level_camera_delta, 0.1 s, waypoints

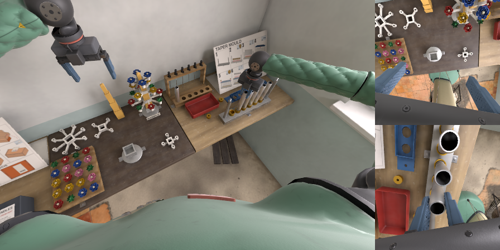R 312 660 599, 0 100 0, 77 0 -63, 25. L -311 376 422, 0 100 0, 99 0 12, 110. Base. Camera 840, 0 85 52, 100 0 0

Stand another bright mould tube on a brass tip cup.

R500510500501500500475 L500500499500500500500 B500500500
